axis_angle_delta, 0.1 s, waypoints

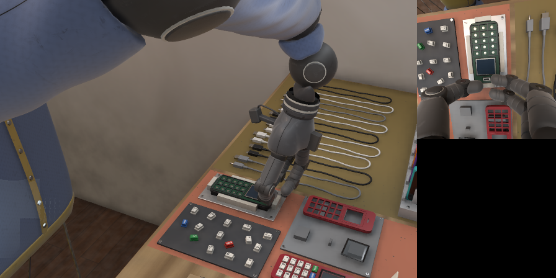R 568 243 24, -14 -7 -99, 20 97 -10, 12, tips 0 -18 159, 15 17 160, -15 16 160. Camera 709 -463 573, -31 80 -52, 93 37 1

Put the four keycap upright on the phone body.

position: -0.5 -2.5 1.1; rotation: 0.22 -0.95 -0.22 5.1; gripper: 0.8; thumb: 0.0 0.1 0.0; index: 0.0 -0.2 0.0; middle: 0.0 0.0 -0.1
